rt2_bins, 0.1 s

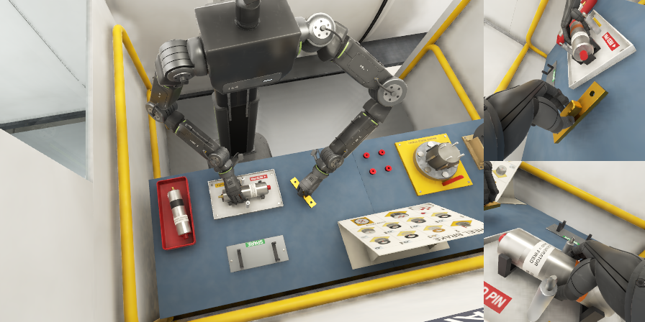R 369 -93 32, 21 31 -93, 98 -4 21, 44, tips 13 10 104, 18 68 106, 3 66 106, -10 66 102, -22 79 90. L 432 156 60, 23 -1 -97, -34 93 -9, 11, tips 12 -27 104, 20 -51 105, 5 -51 105, -8 -36 46, -19 -36 42. Base. Camera 665 -182 1197, -35 10 -93, 26 97 1

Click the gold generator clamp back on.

0 129 128 128 128 128 128 121 128 106 133 128 140 130 128 134 129 128 130 128 129 129 127 128 128 128 128 128 128 255 128 128 128 128 128 128 128 128 128 128 128 128 128 128 128 128 128 128
